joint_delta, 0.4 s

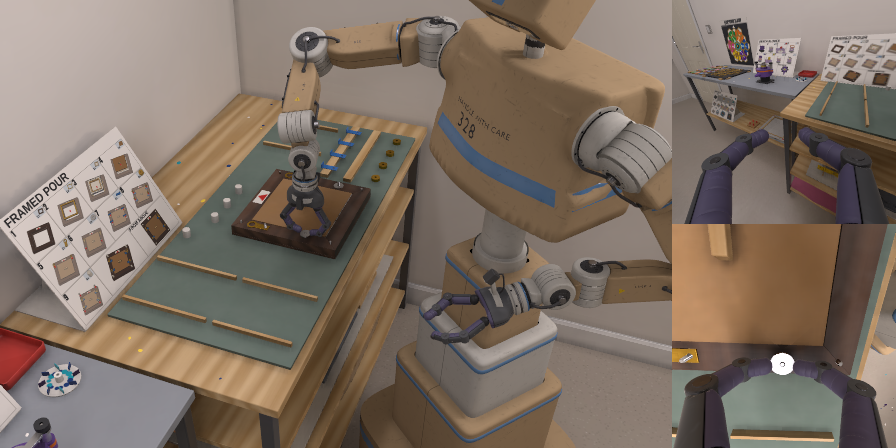R joints 81 44 -114 99 -61 -11 14, 346 -322 850, 0 -1 -100, -64 77 0, 20, tips 0 -20 130, 0 17 131. L joints -34 27 -27 130 16 -14 95, 331 180 969, 91 -33 -27, -34 -94 0, 34, tips 0 25 146, 0 -25 146. Torso joints 590. Base. Camera 968 905 1937, -40 -69 -61, -87 50 1

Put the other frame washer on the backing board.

R498489475485527502497485t500514492i500480489 L500500500500500500500501 B500500500
